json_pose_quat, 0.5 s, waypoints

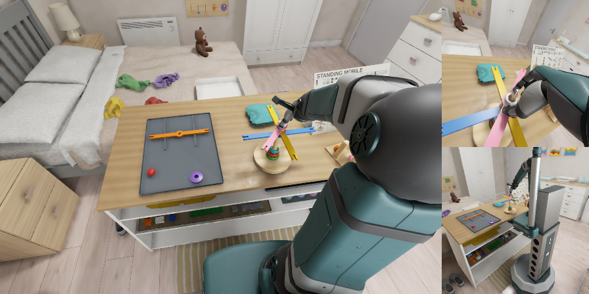R 541 -122 1018, 24 24 -94, 75 -66 2, 25, tips 15 19 125, 15 74 126, 7 44 74. Base. Head -5 50. Camera 17 166 1525, 64 -6 -77, -10 -100 0
{"arm": {"position": [0.541, -0.122, 1.018], "rotation": [0.062, -0.897, -0.406, -0.161], "gripper": 0.025, "thumb": [0.015, 0.019, 0.125], "index": [0.015, 0.074, 0.126], "middle": [0.007, 0.044, 0.074]}, "base": [0.000, 0.000, 0.000], "head": [-0.096, 0.873]}

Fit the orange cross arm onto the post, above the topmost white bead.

{"arm": {"position": [0.541, -0.117, 1.057], "gripper": 0.029, "thumb": [0.015, 0.014, 0.125], "index": [0.015, 0.079, 0.126]}, "head": [-0.097, 0.872]}
